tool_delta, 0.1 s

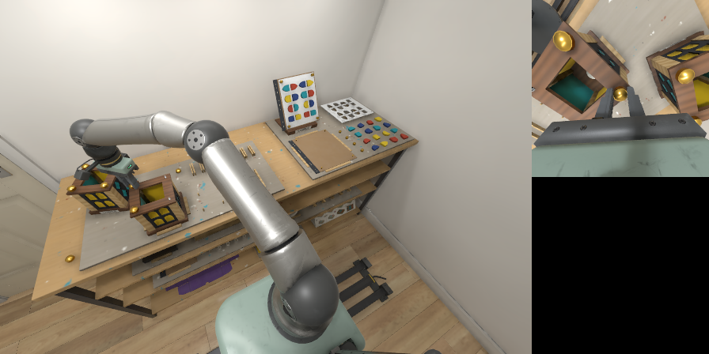R -481 555 439, 0 100 0, -97 0 23, 23. Base. Camera 727, 0 76 65, 100 0 0

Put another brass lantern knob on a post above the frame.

R500500501500500555494 B500500500
